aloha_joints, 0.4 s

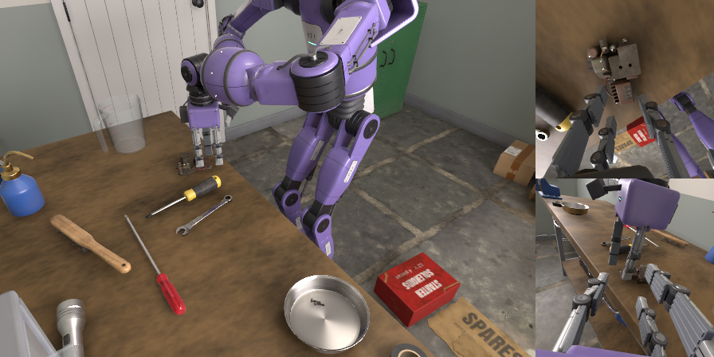R joints 12 60 -37 139 5 -23 -145, 396 -39 88, 62 71 -34, 75 -66 0, 50. L joints 83 51 -74 110 -104 82 -128, 479 52 40, -1 0 -100, -42 -91 1, 43. Torso joints 500. Camera 844 865 612, -46 -65 -60, -82 57 0
[1.446, 0.884, -1.290, 1.915, -1.823, 1.439, -2.227, 0.34, 0.208, 1.041, -0.645, 2.427, 0.087, -0.408, -2.536, 0.39, 0.500]

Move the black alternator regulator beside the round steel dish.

[1.431, 0.876, -1.299, 1.902, -1.840, 1.426, -2.224, 0.34, 0.209, 1.041, -0.645, 2.427, 0.087, -0.408, -2.536, 0.39, 0.500]
